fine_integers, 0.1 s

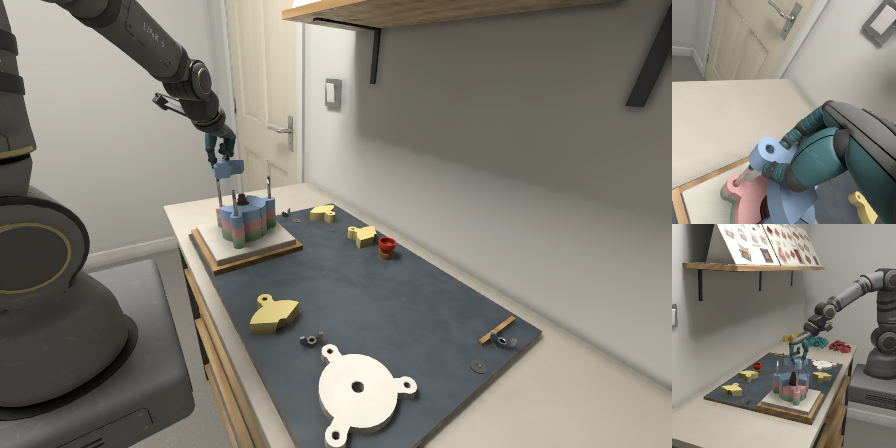R 349 341 209, -12 21 -97, 86 51 0, 7, tips 13 26 104, 13 54 105, 6 38 53. Base. Camera 169 -379 409, 53 72 -45, 82 -57 5
34861,34142,20902,-14519,-25403,-1793,717,1324,2592,10397,1265,5377,10516,570,3760,5316,0,0,0

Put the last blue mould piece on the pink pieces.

34823,34249,20550,-14529,-25465,-1947,0,1691,5470,9046,1898,2351,9024,569,3763,5308,8,-4,0
